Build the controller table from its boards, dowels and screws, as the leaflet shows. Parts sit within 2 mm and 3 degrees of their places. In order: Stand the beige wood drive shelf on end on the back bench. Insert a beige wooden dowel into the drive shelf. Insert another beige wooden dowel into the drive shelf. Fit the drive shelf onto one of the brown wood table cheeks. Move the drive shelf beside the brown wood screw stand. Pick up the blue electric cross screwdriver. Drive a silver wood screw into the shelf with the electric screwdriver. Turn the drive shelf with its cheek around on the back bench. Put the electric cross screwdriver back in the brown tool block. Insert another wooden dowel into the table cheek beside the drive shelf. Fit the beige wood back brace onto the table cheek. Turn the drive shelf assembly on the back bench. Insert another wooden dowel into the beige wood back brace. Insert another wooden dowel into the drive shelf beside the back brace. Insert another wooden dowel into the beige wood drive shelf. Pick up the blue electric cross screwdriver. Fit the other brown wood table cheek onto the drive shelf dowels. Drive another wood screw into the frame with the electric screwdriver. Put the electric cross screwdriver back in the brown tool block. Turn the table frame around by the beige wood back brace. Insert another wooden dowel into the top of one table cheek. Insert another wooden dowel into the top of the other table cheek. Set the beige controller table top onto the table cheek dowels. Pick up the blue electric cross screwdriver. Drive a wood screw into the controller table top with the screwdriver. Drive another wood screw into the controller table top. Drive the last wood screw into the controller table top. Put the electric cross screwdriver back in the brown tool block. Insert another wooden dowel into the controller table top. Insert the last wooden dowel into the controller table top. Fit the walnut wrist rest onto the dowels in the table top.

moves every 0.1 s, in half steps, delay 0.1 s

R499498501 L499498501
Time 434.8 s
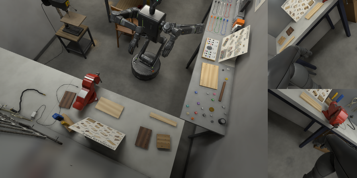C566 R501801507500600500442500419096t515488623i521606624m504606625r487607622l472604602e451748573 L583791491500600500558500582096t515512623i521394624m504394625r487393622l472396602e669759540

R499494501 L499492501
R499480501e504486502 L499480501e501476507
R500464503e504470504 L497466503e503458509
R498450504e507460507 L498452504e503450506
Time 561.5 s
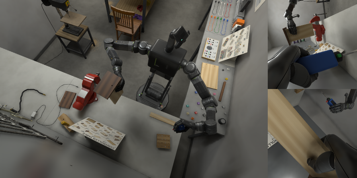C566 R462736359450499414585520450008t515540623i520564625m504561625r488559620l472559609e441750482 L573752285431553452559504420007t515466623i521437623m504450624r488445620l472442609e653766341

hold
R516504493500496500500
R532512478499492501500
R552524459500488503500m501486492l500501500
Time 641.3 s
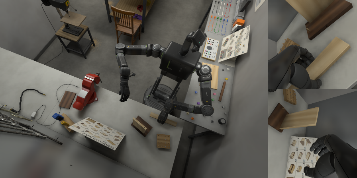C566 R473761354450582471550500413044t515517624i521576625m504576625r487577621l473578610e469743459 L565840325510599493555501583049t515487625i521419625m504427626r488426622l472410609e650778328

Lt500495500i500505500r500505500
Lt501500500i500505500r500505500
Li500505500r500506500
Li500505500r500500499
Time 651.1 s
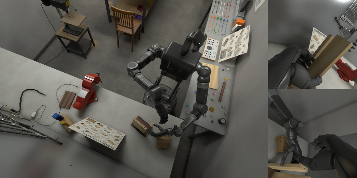C566 R544753309477592469572495431049t557542618i523609621m504605628r487591623l471585608e497732402 L535798297423522559563515576038t519482624i523428626m504430625r488435621l473417610e646795338

Rt489552462i502520485m501535478l492529481
Rt486528479i501508492l495519485
Rt493508495i499500501m500503497l498508493
Rt499493506i494479518m499478516r500492506l499502499
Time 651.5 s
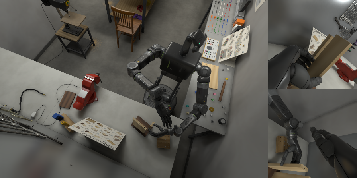C566 R544753309477592469572495431029t560602575i526642599m505652604r483638604l461620588e497732401 L535798297423522559563515576038t518482624i521428626m504430625r488435621l473418610e646795338

Rt494478513i490446530m499431520r502453517l502483512
Rt483465512i493420522m501402487r505413495l510439512
Rt470457501i497432506m502422457r506418457l516422482 Lt495452480r501505499l500501500
Rt472464494m502465457r505455451l512445460
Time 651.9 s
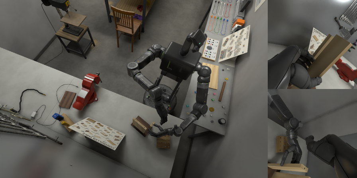C566 R544753309477592469572495431000t547575589i516572629m504561610r486564612l467576604e497732401 L535798297423522559563515576038t518482624i521428626m504430625r488435621l473418610e646795338

Rt481477493l509482464
Rt490489497i500501500m501498493l503498486
Rt493495498i499503501m500500495r500500494l501500495
R492500497500500497500t494497497i499503501l500500497
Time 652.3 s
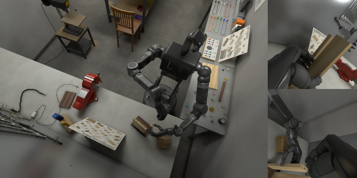C566 R544753309477592469572495431000t528546585i518546624m506543577r490540571l477539563e497732401 L535798297423522559563515576038t518482624i521428626m504430625r488435621l473419610e646795338

R482506487503500492500t497499498i499502500
R467514474506498486500i499502500 Lt494452480
R450522459508496482500t499500498
R449534458506496480500t499501498i500502501
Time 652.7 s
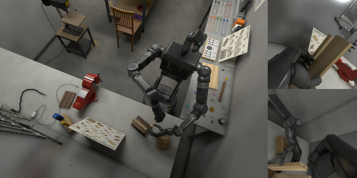C566 R540755305483595472573493432000t523543583i518546624m506544574r490540566l477539560e498735400 L535798297423522559563515576038t517482624i521428626m504430625r488435621l473419610e646795338

R460546466506494480500t499501498i500502501
R478548480503494486500t499501498
R492538491502498493500t499501498
R500526497t499501499
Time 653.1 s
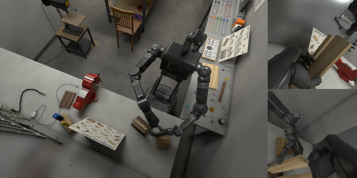C566 R533765298496597476574487434000t522543581i518547624m506544574r490540566l477539560e501743396 L535798297423522559563515576038t517482624i521428626m504430625r488435621l473419610e646795337

R501520501
R500522503
R497530506
R496538504i499502501
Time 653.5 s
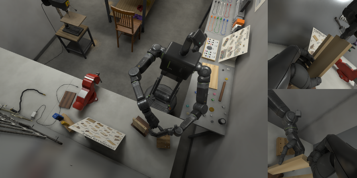C566 R534768298496597475574485434000t521544580i518546624m506544574r490540566l477539560e501745396 L535798297423523559563515576038t516482624i521428626m504430626r488435621l473419610e646795337

R494546503i499503501e494518506
R494552503 Lt495453480i499531489m501519492r501506498
R494556503
R494556503i499505502
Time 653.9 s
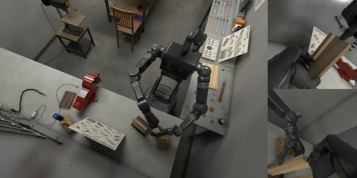C566 R534770298497596473574484434000t521544580i518545623m506544574r490540566l477539560e500747397 L535800297423523559563514576038t514482624i520428626m504429626r488434621l473419610e646796338

Ri499507502
hold
Ri499506502
Ri498509503
R491552503
R491540505
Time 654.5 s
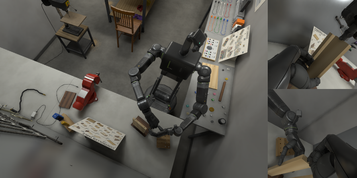C566 R535770298497596473573484434000t521544580i518544623m506544574r490540566l477539560e500747397 L535800297423523559563514577038t513482624i520428626m504429626r488434621l473419610e646796338

R491524505i498510503 Lt499453481r501506498
R491506505
R494488506
R498476507
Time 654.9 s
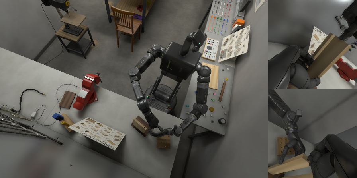C566 R534769298496597475574486434000t521544580i517550625m506544574r490540566l477539560e500746397 L535800297423523559563514576038t514482624i520428626m505430626r488435621l473419610e646796337

R500468508i499504501 L500492506
R500476508i501496499
Ri501494498
hold
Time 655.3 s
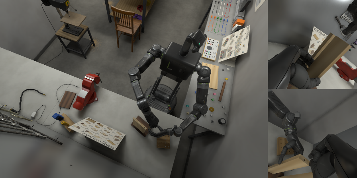C566 R533765298496597476574486434000t521544580i516554626m506544574r490540566l477539560e500744397 L535799297423523560563514576038t514483624i520428626m505430625r488435621l473419610e647796337

Ri500497499
Ri500498500 Lt500452480r501505499
L500494503497498503500
Ri500499500 L501494504497496503500
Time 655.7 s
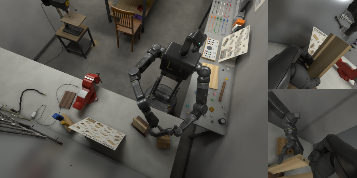C566 R533765299496597476574486434000t521544580i517548624m506544574r490540566l477539560e501744397 L535799297423523560563514576038t513483624i520429626m505430625r488435621l473419610e647796338

Ri500501500 L501496504497494503500
L501496504499492501500
hold
Ri500499500
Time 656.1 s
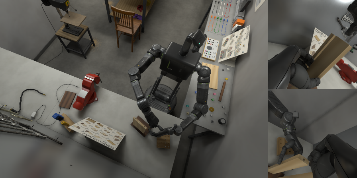C566 R533765299496597476574486434000t521544580i517547624m506544574r490540566l477539560e500744397 L535799297420523556560514579038t513483624i520429626m505430625r488435621l473419610e648796338

hold
Ri500500501 L500494503t501452481
hold
R498496507
R491496520500502500500 L500496503499500501500
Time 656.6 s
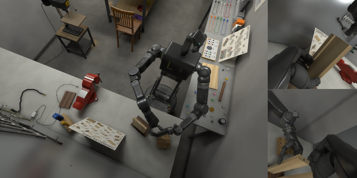C566 R533765299496597476574486434000t521544580i517547624m506544574r490540566l477539560e501744397 L535799297420523556560514579038t514483624i520429626m505430625r488435621l473419610e649796338

R479494536501506499500 L500498503499500499500t500462488i500523493m500515494r500504499
R464494558504510499500e451498547 Lt500486498i500508499m500505499r500501500
R453492578504514499500e437496565 Lt500501500i500499500m500499500r500499500
R447492589506516500500 Lt500501500i500499500r500498500l500498500
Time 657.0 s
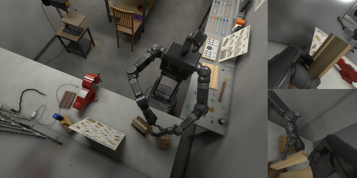C566 R529764305495597477571487431000t521544580i518547624m506544574r490540566l477539560e494744402 L535799297421524556560513579039t514483624i519428626m504430626r488435621l473419610e649796338

R445494593506518500500 Lt500501500i500498500m501498500r500497500l500497500
R445490593506518500500 Lt500501500i500498500m500498500r500496500l500497500
R445494593507520499500 Lt500504499i501495499m500495499r500492500l500495500
R447494595507520499500e458492587 Lt501506499i501491499m500490499r500486500l500490498
